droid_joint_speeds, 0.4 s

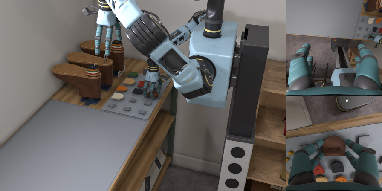R joints 34 76 -68 121 -119 68 150, 339 -309 22, 0 0 -100, 23 97 0, 51, tips 19 -34 131, 19 33 131, -19 37 131, -19 -37 131. L joints 149 33 -116 93 -42 99 -37, 404 138 484, 0 0 -100, 0 -100 0, 112, tips 19 66 131, 19 -66 131, -19 -66 131, -19 66 131. Torso joints 713. Base. Camera -43 1357 1088, 21 -82 -54, -97 -26 2

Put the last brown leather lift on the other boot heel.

[0.39, -0.05, 0.23, -0.06, 0.41, 0.48, -0.28, 0.70, 0.000, 0.029, -0.002, 0.000, -0.022, -0.005, 0.000, -0.036, -0.005, 0.000, 0.041, -0.005, 0.00, 0.00, 0.00, 0.00, 0.00, 0.00, 0.00, 0.00, 0.000, 0.000, 0.000, 0.000, 0.000, 0.000, 0.000, 0.000, 0.000, 0.000, 0.000, 0.000, 0.001, 0.000, 0.000, 0.000]
